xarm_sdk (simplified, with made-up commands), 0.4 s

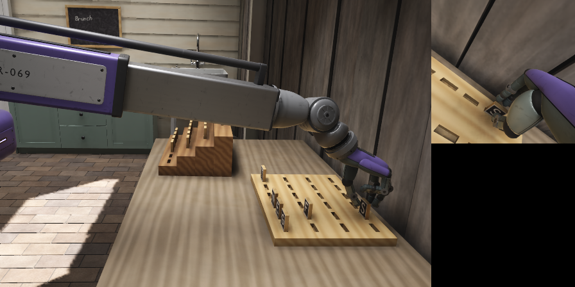R 884 134 55, 10 0 -99, 99 0 10, 21, tips 15 30 122, 24 65 123, 6 66 123, -9 31 78, -18 32 70. Base. Camera 526 -543 382, 5 96 -29, 100 -4 3
arm.set_servo_cartesian([883.6, 134.5, 55.4, 174.0, 0.2, 89.8])
arm.set_gripper_position(191)
arm.move_thumb(15.2, 29.5, 121.6)
arm.move_index(23.7, 65.2, 123.3)
arm.move_middle(6.1, 65.7, 122.8)
arm.move_ring(-8.8, 31.3, 78.0)
arm.move_little(-18.2, 32.2, 70.2)
base.move(0.0, 0.0, 0.0)

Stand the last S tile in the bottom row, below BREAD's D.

arm.set_servo_cartesian([883.7, 134.6, 53.4, 174.0, 0.2, 89.8])
arm.set_gripper_position(94)
arm.move_thumb(15.2, 36.5, 122.6)
arm.move_index(21.7, 60.2, 122.2)
arm.move_middle(4.1, 62.7, 122.8)
arm.move_ring(-8.9, 31.2, 76.9)
arm.move_little(-17.9, 32.5, 70.9)
base.move(-0.1, 0.0, 0.0)
